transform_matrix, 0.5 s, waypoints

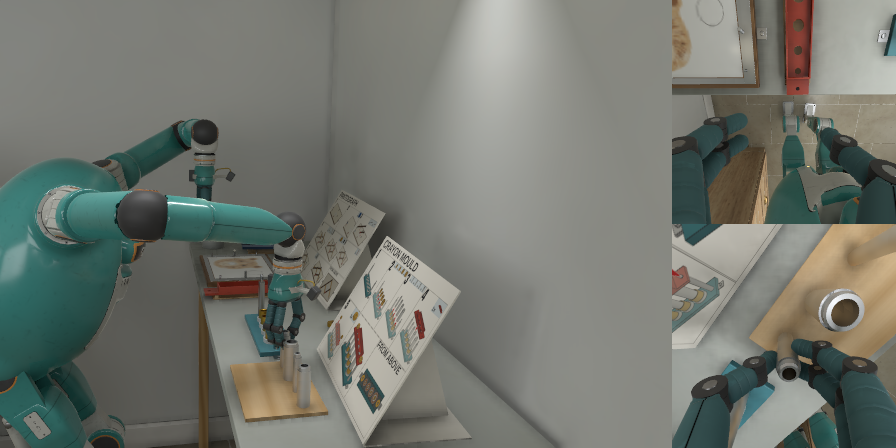R 497 -393 886, 0 0 -100, -72 -70 0, 9, tips 0 -13 145, 12 15 146, -12 12 146. L 343 159 1038, 0 -1 -100, 0 -100 1, 70, tips 0 44 146, 12 -43 147, -12 -43 147. Camera 304 -1698 1392, 21 96 -19, 98 -21 4
right matrix: 0.698 -0.716 0.003 0.497 -0.716 -0.698 0.001 -0.393 0.001 -0.003 -1.000 0.886; gripper: 0.009; thumb: 0.000 -0.013 0.145; index: 0.012 0.015 0.146; middle: -0.012 0.012 0.146
left matrix: 1.000 0.000 -0.003 0.343 0.000 -1.000 -0.007 0.159 -0.003 0.007 -1.000 1.038; gripper: 0.070; thumb: 0.000 0.044 0.146; index: 0.012 -0.043 0.147; middle: -0.012 -0.043 0.147

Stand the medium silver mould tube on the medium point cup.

right matrix: 0.701 -0.713 0.002 0.497 -0.713 -0.701 0.001 -0.392 0.001 -0.002 -1.000 0.910; gripper: 0.000; thumb: 0.000 -0.001 0.139; index: 0.012 0.004 0.142; middle: -0.012 0.003 0.143
left matrix: 1.000 0.000 -0.003 0.343 0.000 -1.000 -0.007 0.160 -0.003 0.007 -1.000 1.039
